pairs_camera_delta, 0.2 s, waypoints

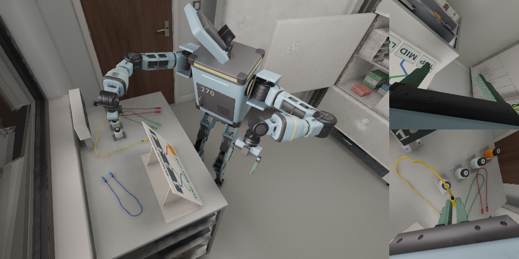R -432 -67 1208, -13 37 92, -12 -93 36, 11. L 208 165 1003, -29 86 42, 82 44 -36, 110. Base. Camera 1031, 5 -69 -73

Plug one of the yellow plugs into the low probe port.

R: position x=-47 y=-32 z=+5 rotation rx=+0.2 ry=-8.1 rz=+15.2 grip=-11 | L: position x=+0 y=-1 z=+0
